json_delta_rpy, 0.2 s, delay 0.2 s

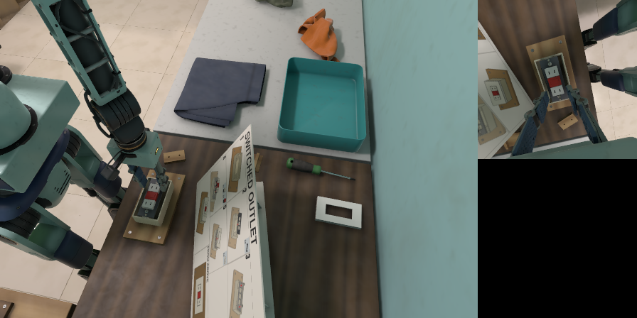R 314 27 894, 0 0 -100, -100 1 0, 45. Base. Camera 611 -326 1601, -11 54 -83, 98 18 -1

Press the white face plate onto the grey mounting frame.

{"arm": {"position": {"x": 16.6, "y": 42.3, "z": 5.8}, "rotation": {"roll": 0.3, "pitch": -1.5, "yaw": -5.8}, "grip": 0.68}}
